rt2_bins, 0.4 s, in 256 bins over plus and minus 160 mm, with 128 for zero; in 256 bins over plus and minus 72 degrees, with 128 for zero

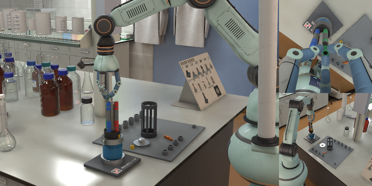R 484 303 1082, -1 -1 -100, 28 -96 1, 9, tips 0 -12 146, 11 6 146, -12 7 146. Base. Camera -303 1311 1446, 52 -81 -27, -84 -54 1

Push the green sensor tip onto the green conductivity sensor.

0 127 128 124 128 128 128 255 128 128 128 128 128 128 128 128 128 128 128 128
